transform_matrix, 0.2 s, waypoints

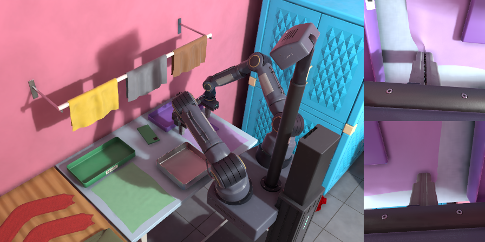R 572 -252 13, 0 0 -100, 100 2 0, 0. L 569 -43 13, 1 -1 -100, -100 -2 -1, 1. Base. Camera -486 996 1351, 54 -53 -65, -69 -72 2
right matrix: -0.019 1.000 0.003 0.572 1.000 0.019 0.002 -0.252 0.002 0.003 -1.000 0.013; gripper: 0.000
left matrix: 0.015 -1.000 0.006 0.569 -1.000 -0.015 -0.008 -0.043 0.008 -0.006 -1.000 0.013; gripper: 0.001
base: 0.000 0.000 0.000

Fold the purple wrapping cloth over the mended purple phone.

right matrix: -0.015 1.000 0.002 0.568 1.000 0.015 0.005 -0.253 0.005 0.002 -1.000 0.010
left matrix: 0.017 -1.000 -0.001 0.566 -1.000 -0.017 -0.003 -0.042 0.003 0.001 -1.000 0.009; gripper: 0.000
